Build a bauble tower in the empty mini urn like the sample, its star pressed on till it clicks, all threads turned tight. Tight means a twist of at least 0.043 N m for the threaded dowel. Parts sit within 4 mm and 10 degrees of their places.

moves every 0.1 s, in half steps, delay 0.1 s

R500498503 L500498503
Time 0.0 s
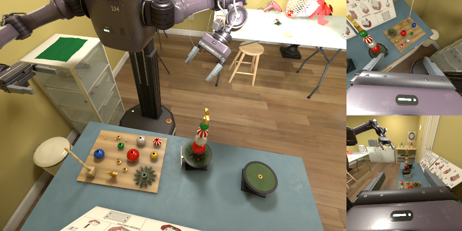C551 R391595367599507485486490401110e317590459 L524600389443573463439492579110e557568489

R500496503 L500494503
R500486503e500488497 L500486503e500488497
R500474503e500474497 L500474503e500474497
R498462504e500464497 L500462503e502466496
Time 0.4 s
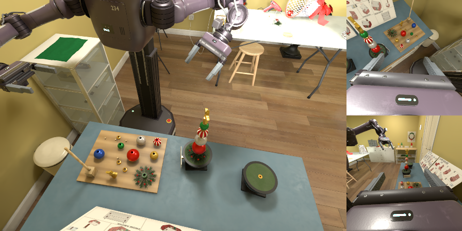C551 R392593367599507485486490401110e317589459 L524598388443573463439492579110e557567489

R498454504e500460497 L498454504e502460496
R500454503e500460497 L498454504e502460496
R500458503e500462497 L500460503e502462496
R500464503e502464499 L498464501e502464496
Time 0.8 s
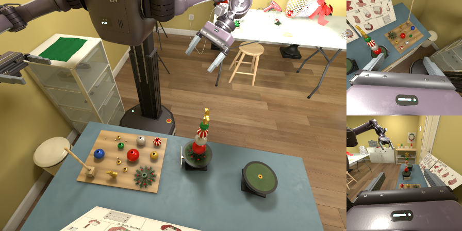C551 R392583367599507485486490401110e317581459 L524589389443573463439492579110e557558489

R500464503e502464499 L498462501e502464496
R500464503e500464497 L500462503e502464496
R498464504e500464497 L500464503e500464497
R498464504e502466499 L500464503e500466497
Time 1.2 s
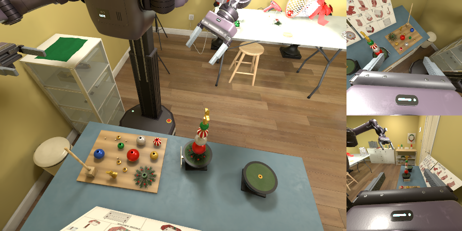C551 R392575367599507485486490401110e317573459 L524581388443573463439492579110e557550488

R500466503e502468496 L500466503e500468497
R500466503e502468496 L500466503e502468496
R500466503e502466499 L500466503e500466497
R500466503e502466499 L500466503e500468497
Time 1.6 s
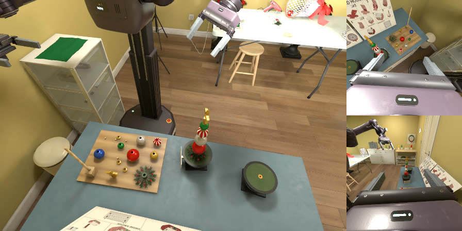C551 R391568367599507485486490401110e317566459 L524574388443573463439492579110e557543488

R499468506e502468499 L498468504e502468496
R498464504e503464498 L498464504e502464496
R500460503e502458496 L500458503e500458497
R500458503e500458497 L500458503e500458497
